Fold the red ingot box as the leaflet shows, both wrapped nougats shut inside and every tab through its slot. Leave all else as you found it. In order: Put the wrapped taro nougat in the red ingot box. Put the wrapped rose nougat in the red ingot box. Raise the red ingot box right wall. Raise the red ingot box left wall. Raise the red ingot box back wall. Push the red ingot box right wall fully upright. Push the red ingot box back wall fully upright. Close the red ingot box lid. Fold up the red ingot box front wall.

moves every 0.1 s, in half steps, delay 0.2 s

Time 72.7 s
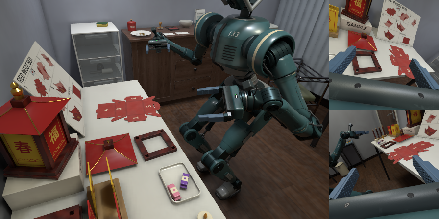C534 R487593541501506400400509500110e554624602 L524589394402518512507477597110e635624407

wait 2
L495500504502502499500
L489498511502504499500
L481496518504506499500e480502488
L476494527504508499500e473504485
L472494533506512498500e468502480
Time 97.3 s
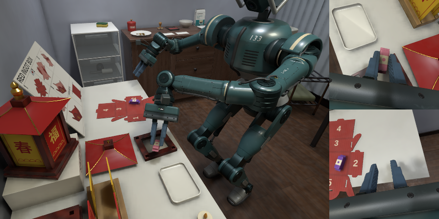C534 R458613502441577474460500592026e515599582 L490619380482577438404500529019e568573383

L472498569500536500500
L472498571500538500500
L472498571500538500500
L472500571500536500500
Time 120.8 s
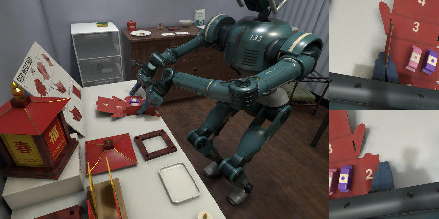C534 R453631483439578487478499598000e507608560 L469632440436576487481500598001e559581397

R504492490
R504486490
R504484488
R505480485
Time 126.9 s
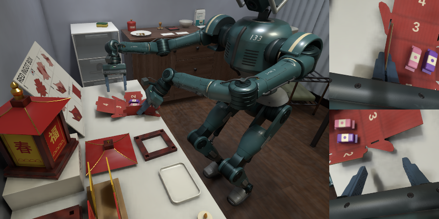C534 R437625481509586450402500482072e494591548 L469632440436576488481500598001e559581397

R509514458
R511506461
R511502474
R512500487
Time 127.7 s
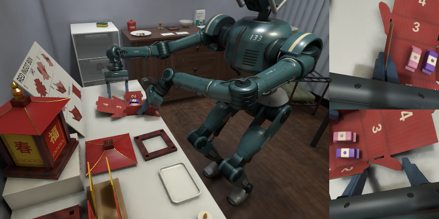C534 R441629471509586451402500482072e495593544 L469632440436576488481500598001e559581397

R512482497497500510500
R514482497498500512500
R516484498496500512500
R517484500496500512500
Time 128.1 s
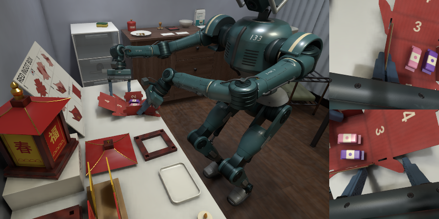C534 R443626470501586450402491482072e496594549 L469632440436576488481500598001e559581397

R519486499498500512500
R520488501498500512500
R519490503497500510500
R512494502498498505500
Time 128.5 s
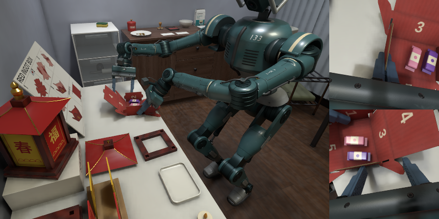C534 R447622470493585448403481483073e497594555 L469632440436576488481500598001e559581397

hold
hold
hold
R504500500500502500500
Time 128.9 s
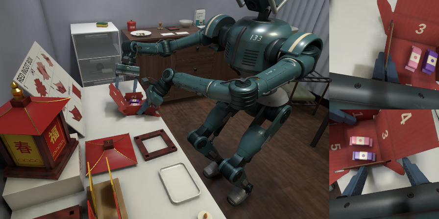C534 R449621470490584447404478482072e498595557 L469632440436576488482500598001e559581397

R509500501
R513500501e507510506
R516502502e507510508
R517504504
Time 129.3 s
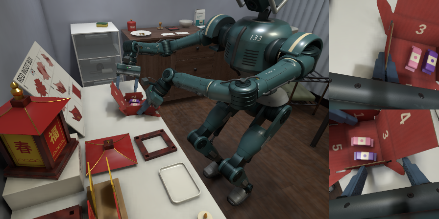C534 R450621470489584447404477483073e499595558 L469632440436576488482500598001e559581397

R519504503
R519504503
R517502504
R516502502
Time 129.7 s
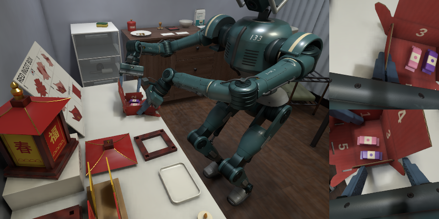C534 R454621471489584447404477483073e500596560 L469632440436576488482500598001e559581397

R513502501
R512502502
R509504501
hold
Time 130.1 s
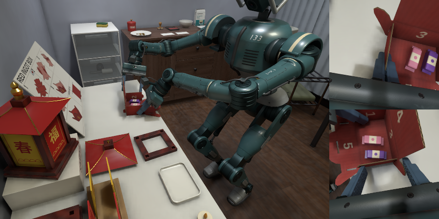C534 R457621472489584447404477483073e501596562 L469632440436576488482500598001e559581397

hold
R490490508500502496500
R478474515502504493500
R469450514501506487500
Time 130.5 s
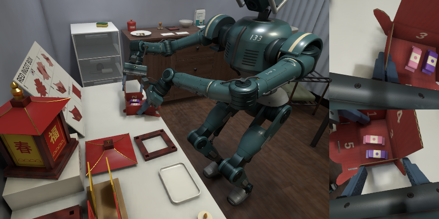C534 R457620472490585448404478484072e500596562 L469632440436576488482500598001e559581397

R469438508498508479460
R456448498492516480460
R439468488489524483460
R432480482488526485466
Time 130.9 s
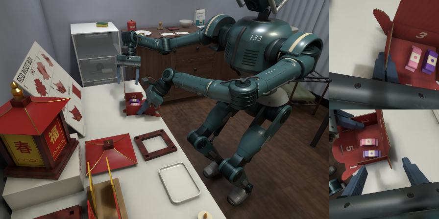C534 R451610474496584447401489489068e498592559 L469632440436576488482500598001e559581397

R440484474487526488500
R468488452490518491500
R496492431494510496500
R512496428
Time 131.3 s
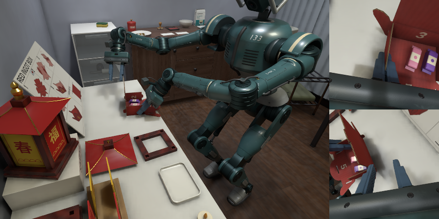C534 R438605468494579439400500509029e494589548 L469632440436576488481500598001e559581397

R518498441
R529496469
R542496496
R548504511
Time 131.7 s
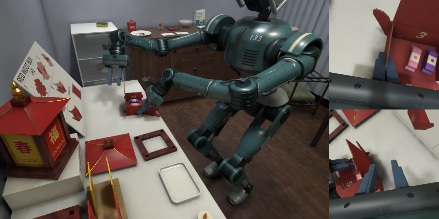C534 R441604456493579439401500511029e493588541 L469632440436576488481500598001e559581397

R549512511
R547522509
R542530507
R532532505 L500504500
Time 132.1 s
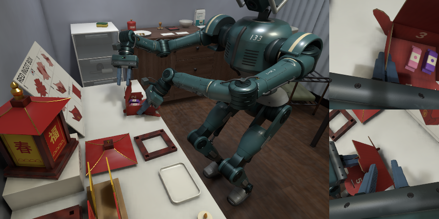C534 R452606458493578438401500511029e495592549 L469632440436576488481500598001e559581397

R523532504 L500500500502500499513
R513524501 L500498500
R507516502 L501494502
R504510500 L514488503
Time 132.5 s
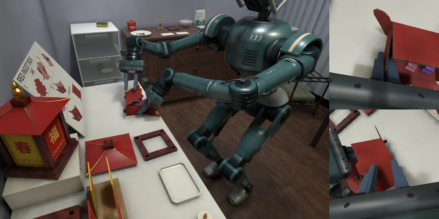C534 R457612458493579439401500511029e497596553 L469632440437576488482500598014e559581397

L531480507
R502504499 L551468510
R502506499 L564462515500500500486
R502508499 L564470520499508498500
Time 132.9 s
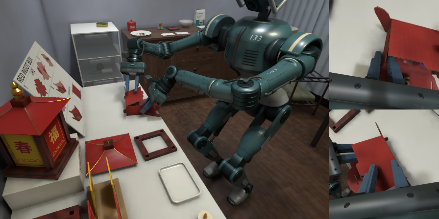C534 R458613459493579439401500511029e498596553 L474628441437576488481499598014e560580395

R503508501 L553482526499518498500
R503512501 L541494533499526498500
R503516501 L533504539499532498500e511492485
R500518500 L530510538499534498500
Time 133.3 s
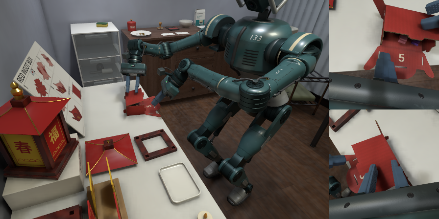C534 R459615459493579439401500511029e498597554 L487622447436577496493500600000e565577388

R500518500 L530510538499534498500
R500516500 L528510538499534498500
R503512501 L526510539499534498500
L521518541501534497500
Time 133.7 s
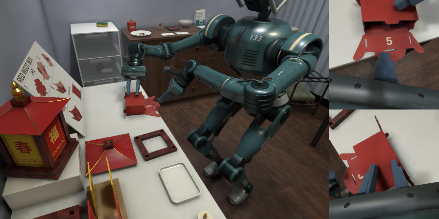C534 R459618459493578438401500511029e499598554 L494624455437577511519501598000e567576385

L512522541501530497500
L504522533500522500500
L499518524500514500500
L497510514500508500500
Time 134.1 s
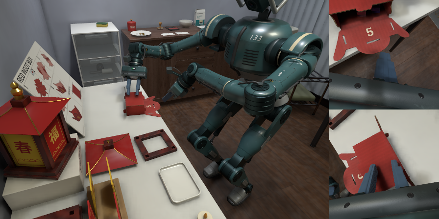C534 R459618459493578438401499511030e499598555 L497628463442578525539500592000e567578385

hold
hold
hold
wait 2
L499502498
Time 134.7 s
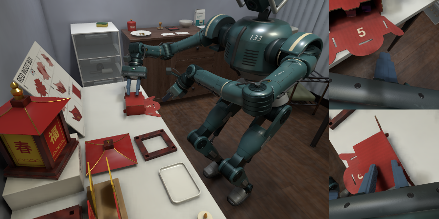C534 R459618459492578438401499511030e499598555 L497629465443577527543500590000e567579386

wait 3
L497518499
L497534497500502500500
L497538497e503514501
L495530498
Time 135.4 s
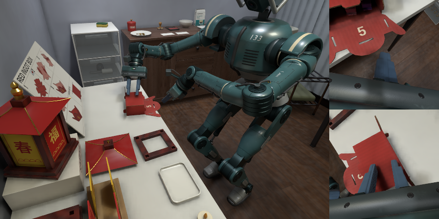C534 R459618459492578438401499511030e499598555 L497633465443578527543500590000e567581386

L488522498
L481512497
L483500496
L488492498
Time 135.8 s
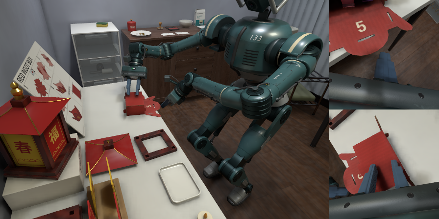C534 R459618459492578438401499511030e499599555 L494638464443577527543500590000e567583387

L491482499
L491474499
R502512499 L488466498
L484464498
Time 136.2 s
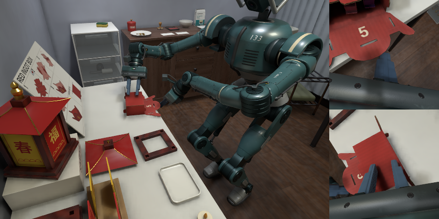C534 R459618459492578438401499511030e499599555 L493634464443578527543500590000e566581387

L477460496
L472460494
L467464492
L465468492
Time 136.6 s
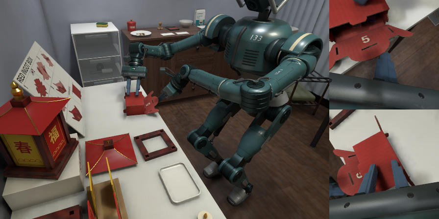C534 R459618459492578438401499511030e499598555 L490627464443577528544500590000e565577388

L465474492
L469480493
L472488494
L476492494e491488510
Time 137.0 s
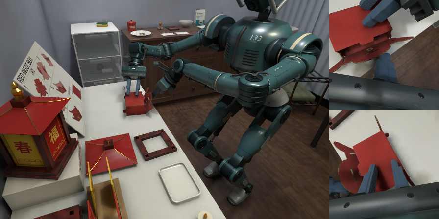C534 R459618459492578438401499511030e499598555 L482620462443578528544500590000e562573390

R503514501e503508497 L479496495
L481498495
R504514500 L483500496
R504516500 L483502496
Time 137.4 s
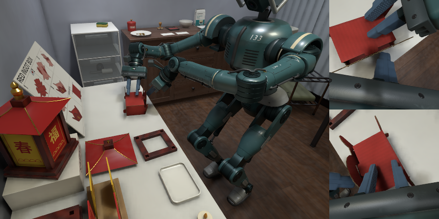C534 R459618459492578438401499511030e499599554 L478619461443577528544500590000e561571392

L483502496
L486502497
R507516502 L490502497
hold
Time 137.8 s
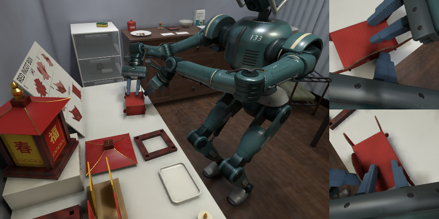C534 R459618459492578438401498511030e500599554 L475619461443578528544500590000e560571393

hold
hold
L513498501
R504512500 L532490500500498500540
R505494502 L540472482500498500540
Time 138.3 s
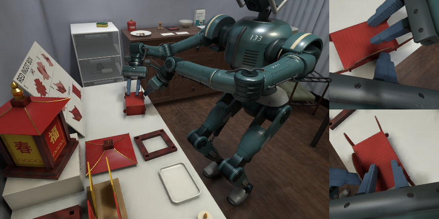C534 R459618459492578437401498511029e500599555 L476619461443578528544500590000e560571393

R506472504503500497540 L535456458500498500540
R503446518500508500540 L528444440501500502540
R503436540500516500540 L522438431501500502540
R505440561498526501540 L517440433500498500540
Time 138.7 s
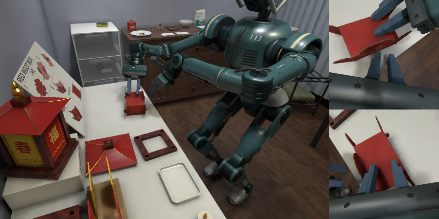C534 R460616459493578438401500511031e499598554 L482613456443577527542500591019e565568387

R505448571498530501540 L515446440500498500540
R505454573497530499532 L512460454500500500540
R506460564497528499500 L507474469500500500535
R504472548498520501500 L502488484
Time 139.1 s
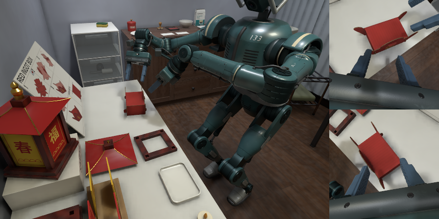C534 R461603471482578440404499528067e501593565 L486600442442577527542500591055e574563377

R502480533500514500500 L500496496
R502492516
R500498504500502500500
hold
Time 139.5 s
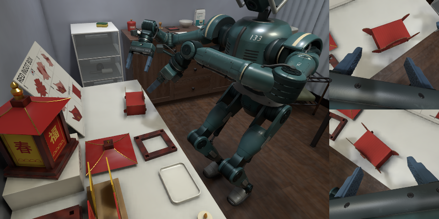C534 R462596482472577442410500543090e504588575 L487597438442577527542500591090e576561375

hold
hold
hold
hold
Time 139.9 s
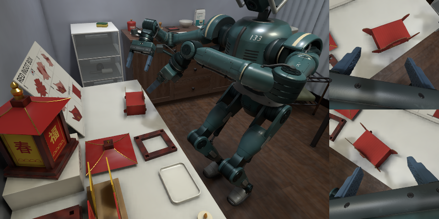C534 R462596482471577442410500544090e505587576 L487597438442577527542500591090e576561375

hold
hold
hold
hold
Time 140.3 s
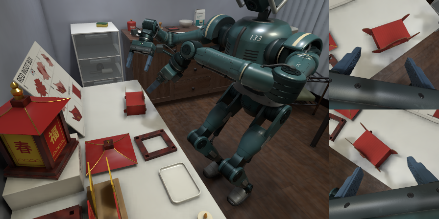C534 R462596482472577442410500544090e504587576 L487597438442577527542500591090e576561375

done
